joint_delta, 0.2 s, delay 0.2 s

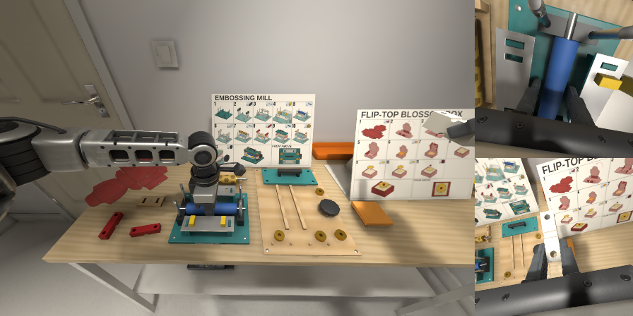R joints 122 95 -81 125 -88 92 31, 368 -393 316, 63 0 -78, 0 -100 0, 20. L joints 90 28 -100 104 87 -80 -15, 410 76 42, 0 0 -100, -100 1 0, 43. Torso joints 360. Base. Head 0 37. Camera 127 0 442, 80 0 -61, 0 -100 0

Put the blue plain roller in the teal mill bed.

R465428487606462470675480 L560553524549555461566500 B500500500 E499500
